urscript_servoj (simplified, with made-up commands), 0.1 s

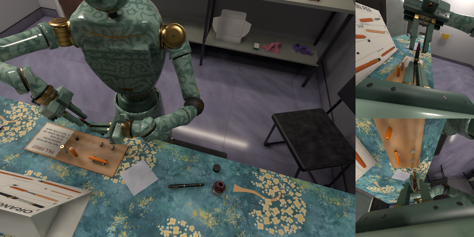R joints 114 44 -86 110 -91 75 -46, 518 -69 948, 5 57 -82, -100 2 -5, 24. L joints 55 23 -39 99 -91 67 -75, 521 -35 906, -6 -99 -12, -100 6 -2, 9. Torso joints 174. Base. Camera 969 280 1563, -62 0 -79, -4 100 3
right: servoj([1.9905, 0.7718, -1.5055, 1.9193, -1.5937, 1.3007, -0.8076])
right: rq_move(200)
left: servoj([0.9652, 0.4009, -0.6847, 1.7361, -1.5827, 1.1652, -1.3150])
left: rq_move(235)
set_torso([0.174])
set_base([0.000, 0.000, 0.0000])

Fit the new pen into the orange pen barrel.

right: servoj([1.9736, 0.7582, -1.5126, 1.9205, -1.6099, 1.2790, -0.7902])
left: rq_move(240)
set_base([0.000, 0.000, 0.0001])
